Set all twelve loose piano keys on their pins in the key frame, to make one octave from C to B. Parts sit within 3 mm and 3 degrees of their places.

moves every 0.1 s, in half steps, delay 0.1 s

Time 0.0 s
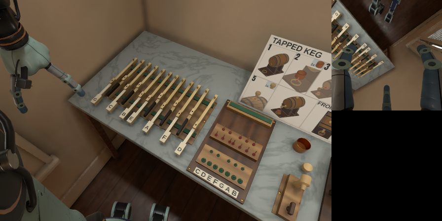C557 R420607339500600501402500519142t500418647i571541647m429541647e456539259

hold
B505499500
B518496500
B532493499
B538492499
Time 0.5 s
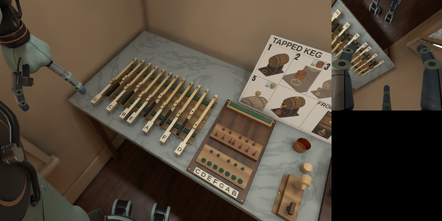C557 R423607344500600501402500519142t500418647i571541647m429541647e459539265

B534493499
B520496500
hold
hold
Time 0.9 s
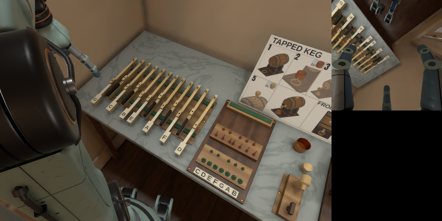C557 R427608356500600500402500519142t500418647i571541647m429541647e462539274

hold
hold
hold
hold
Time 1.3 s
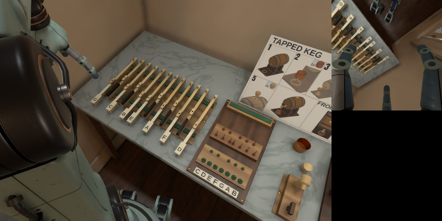C557 R427608354500600501402500519142t500418647i571541647m429541647e462539274

hold
hold
Rt500501500i499500500m501500500
R503502503500506500500t500512500i490494500m510494500
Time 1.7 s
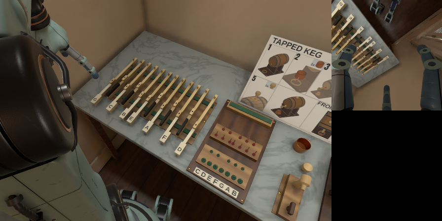C557 R427608354500600501402500519142t500418647i571541647m429541647e462539274

R506506506500512500500
R512510511500520500500t500511500i491495500m509495500
R515514516500528500500t500507499i491495499m509495499
R516516518500534500500t500506500i491495500m509495500
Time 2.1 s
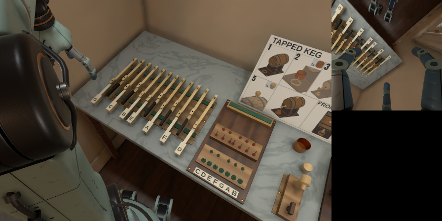C557 R429609356500600500405500530123t500431647i560535647m440535647e462539275

R519516519500538500500t500505500i491495500m509495500
R519518521500538500500t500506500i490494500m510494500
R519518521500538500500t500507500i490494500m510494500
R519518521500536500500t500508500i490494500m510494500
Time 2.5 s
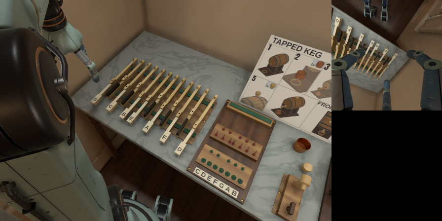C557 R433613361500600500419500558097t500439647i547527647m453527647e460539278

R521516521502536499500t500508500i490494500m510494500
R521518521501538497500t500508500i490494500m510494500
R519518519499536498500t500508500i490494500m510494500
R519518521500536500500t500508500i489494500m511494500
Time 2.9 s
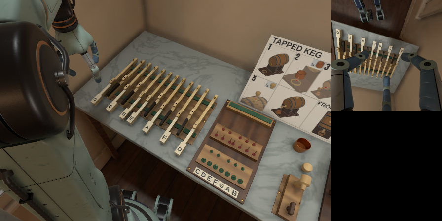C557 R438617365500600500438500578073t500449647i536521647m464521647e459540282

R519518521500538500500t500511500i489494500m511494500
R519518519500538500500t500512500i489494500m511494500
R519516519500536500500t500512500i489494500m511494500
R519518519502536499500t500512500i495497500m505497500
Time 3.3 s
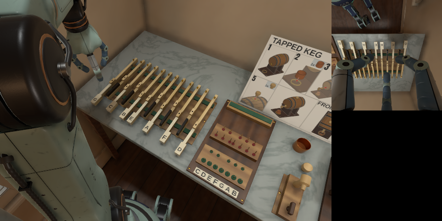C557 R442621369500600500462500592046t500462647i524514647m476514647e458541286

R521518521502538499500t500513500i495497500m505497500
R521518521500538500500t500513500
R519518521500538500500t500505498i490494496m510494496
R519520521499536498500t500504500i499499500m501499500
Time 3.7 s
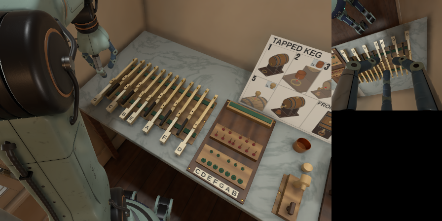C557 R446625373500600500486500599030t500476647i519511647m481511647e458541289

R519520519499536498500t500502500
R519520519500538500500
R519520521502538499500
R521520521502536499500
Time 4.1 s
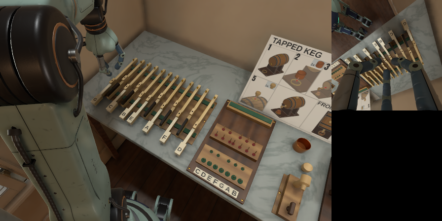C557 R451629378500600500518500598027t500478647i518510647m482510647e458543295

R519520521500536500500
R519522521500538500500
R519524521500538500500
R519522519500536500500
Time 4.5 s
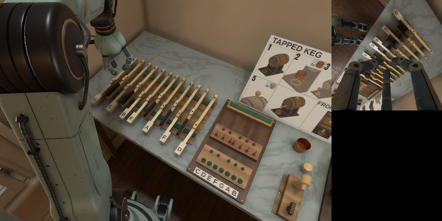C557 R455634383500600500545501589027t500478647i519511647m481511647e458545300

R520522519502536499500
R519522521502536499500
R519524521500538500500
R519524521499538498500
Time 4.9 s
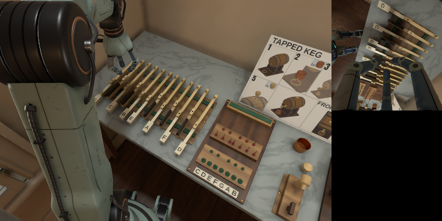C557 R459639387500600500568500574027t500478647i519511647m481511647e459548305

R519526519499536498500
R519526519500536500500
R521526521500538500500
R521526521502538499500
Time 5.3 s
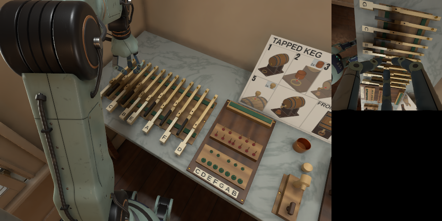C557 R464645392500600499585501552027t500478647i519511647m481511647e460551311

R519526521502536499500
R519526519500536500500
R519526521500538500500
R519528521502538499500
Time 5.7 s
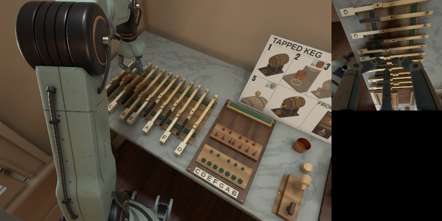C557 R468651396499600499597501526027t500478647i519511647m481511647e462554316

R521528521501536497500
R520528519499536498500
R519526521500538500500
R519526521500538500500
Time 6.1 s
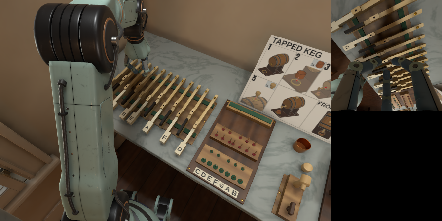C557 R472657401500600499600500498027t500478647i519511647m481511647e463558322

R519526521502536499500
R519526519502536499500
R521528521500538500500
R519530521500538500500
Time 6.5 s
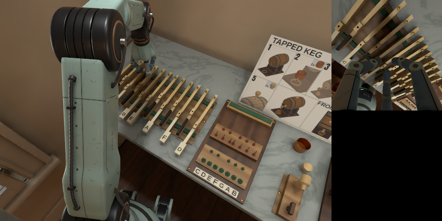C557 R476661404500600500597500474027t500478647i519511647m481511647e465562325

R519534519500536500500
R518544517500532500500
R515554516502530499500
R509550510501518497500
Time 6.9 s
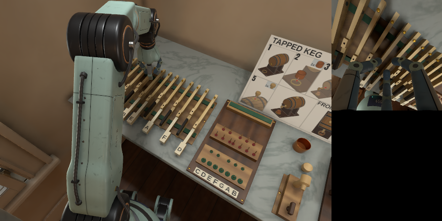C557 R481672409499600500585500447027t500478647i519511647m481511647e468569332

R503538503499508498500
R501520502
hold
R500500500
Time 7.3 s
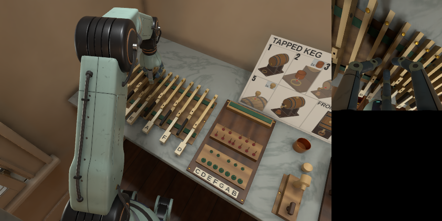C557 R481677410500600499583500444027t500478647i519511647m481511647e468572335

hold
hold
R502510499
R506522498
R506534498
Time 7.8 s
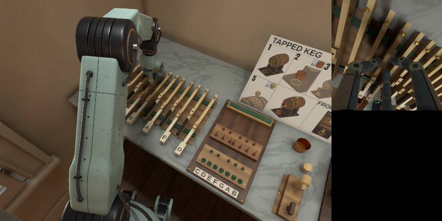C557 R482679409500600499583500444027t500478647i519511647m481511647e468573335

R504538499
R502534499
R500524500
R500514500
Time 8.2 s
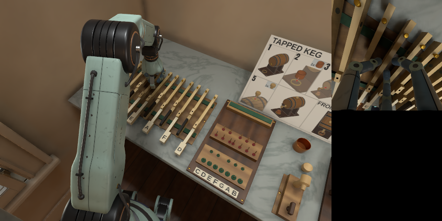C557 R482686409500600499583500444027t500478647i519511647m481511647e469576338

hold
hold
Rt500505500i495497500m505497500
hold
Rt500505500i495497500m505497500
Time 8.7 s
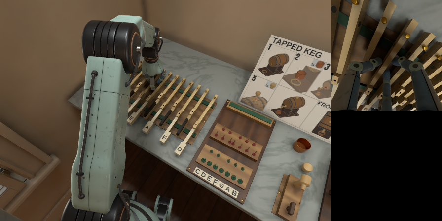C557 R482687409500600499583500444023t500481647i517510647m483510647e469576338

Rt500505500i494497499m506497499
Rt500509496i488493494m512493494
Rt500518490i478487485m522487485
Rt500523485i475483479m525484479
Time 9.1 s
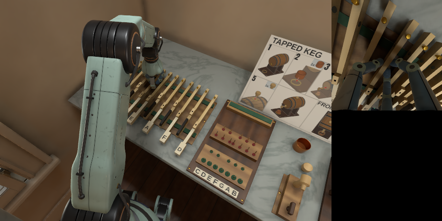C557 R482687409500600500583500444014t500483647i512508647m488508647e469576338

Rt500522487i484485486m516486486
R500498500t500524486i484484486m516484486
R500488500i478484482m522484482
R500476500t500525486i478483481m522483481
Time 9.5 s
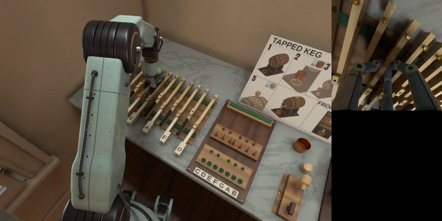C557 R482687409500600499583500444006t500485646i506507643m494507643e469575338

R500462500
R500454500
R500458500t500524486m522484481
R499472498i479484482m521484482
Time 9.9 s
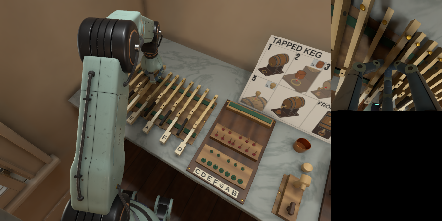C557 R482679409500600500583500444006t500485646i505507643m495507643e468572335

R500486500t500523487i480484483
Rm520484483
R500500500
hold
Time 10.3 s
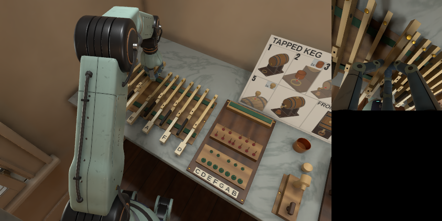C557 R482676409500600500583500444006t500485646i505507643m495507643e468571334

Rt500522487m520485483
hold
R502498499i481485484
R503484497
R508470493501500502500
R531466480i480484483
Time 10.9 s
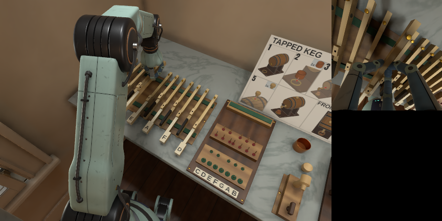C557 R483673409500600500583500445006t500485646i505507643m495507643e468570333

R560470463
R578482449
R587494442499498503500
R589500441
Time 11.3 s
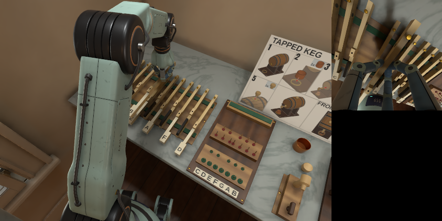C557 R498668398499600500583501445006t500485646i505507643m495507643e474564326

R591502441
R591500441501500502500
R591500441
R591500441
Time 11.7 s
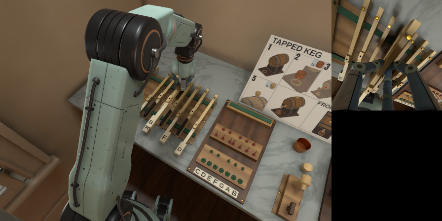C557 R518668385497600501584503445006t500485646i505507643m495507643e482561320

R589500441498500501500
R589500441
R591500441499500503500
R591500443
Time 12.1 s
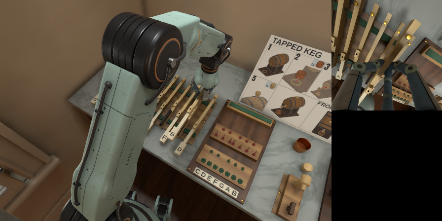C557 R538668372496600500584504445006t500485646i505507643m495507643e490561316

R591500443
R589500441500498500500
R591500441
R591500441498500501500
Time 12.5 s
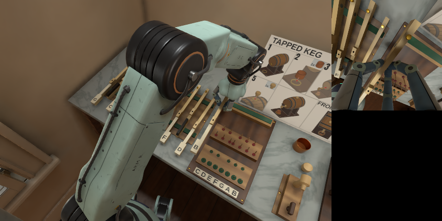C557 R557668359495600500584505446006t500485646i505507643m495507643e499564312

R592500440499500503500
R589500443
R589500443
R583506445
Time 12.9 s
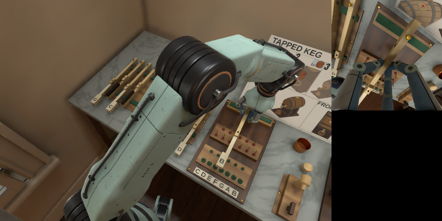C557 R577668346493600500584506446006t500485646i505507643m495507643e511570308

R575510450
R554510465500500500500
R535508479
R516504491
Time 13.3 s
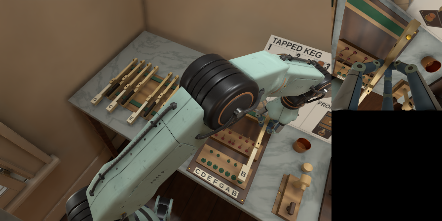C557 R589670337493600500584506446006t500485646i505507643m495507643e519576305

hold
R500500500
hold
hold
hold
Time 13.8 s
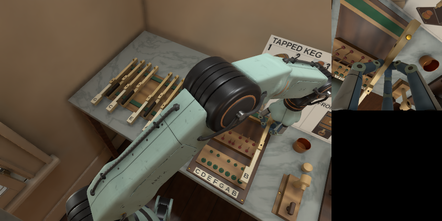C557 R590671337493600500584506446006t500485646i505507643m495507643e519576305

R498504494497500499500
R499508490
R500508494
R501508497
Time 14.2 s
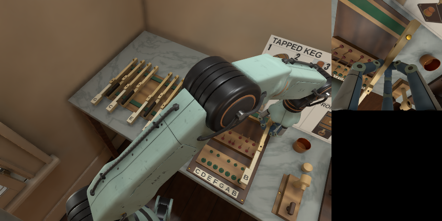C557 R590672336494600499584505446006t500485646i505507643m495507643e519576305

R500512500
R500514500500502500500
R499514498504502499500
R499512498505500496500
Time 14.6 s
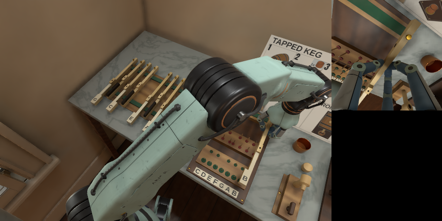C557 R590675336494600500583505445006t500485646i505507643m495507643e520576305

R499510498507500496500
R497510499507500496500
R499510498505500496500
R500508500503500497500
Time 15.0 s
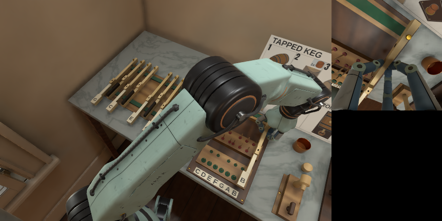C557 R590677335497600505584505446006t500485646i505507643m495507643e519575304

hold
hold
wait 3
R500500500t500512495i489492493m511492493
Rt500501500i499500500m501500500
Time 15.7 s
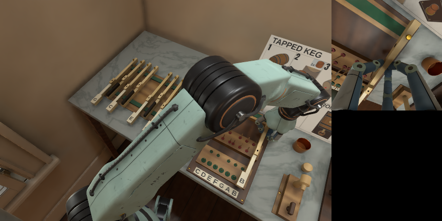C557 R590678335498600505584504445006t500485646i505507643m495507643e519574304

Rt500498500i502501500m498501500
Rt500496500i503502500m497502500
Rt500493499i509503500m491504500
Rt500492499i510503501m490503501
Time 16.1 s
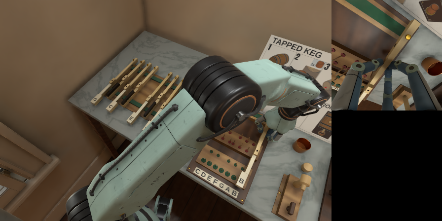C557 R590678335498600505584504445012t500481647i508509644m492509644e519574304

Rt500496500i510502502m490502502
Ri507501502m493501502
hold
Rt500501500
